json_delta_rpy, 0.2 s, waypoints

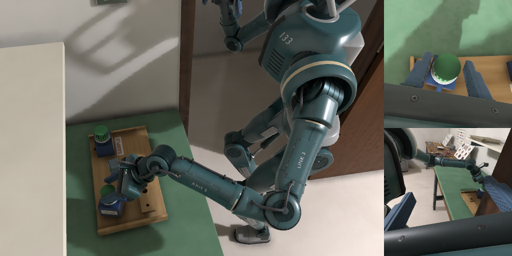R 291 -131 382, -3 100 -7, 93 5 35, 110. L 587 405 122, 72 4 -69, 6 -100 0, 52. Base. Camera 378 843 918, -1 -65 -76, -100 -4 5

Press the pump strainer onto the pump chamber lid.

{"right": {"position": {"x": 0.2, "y": 0.1, "z": -0.2}}, "left": {"position": {"x": -0.4, "y": 0.0, "z": -1.4}, "rotation": {"roll": 0.0, "pitch": 0.2, "yaw": 0.0}, "grip": 0.51}}
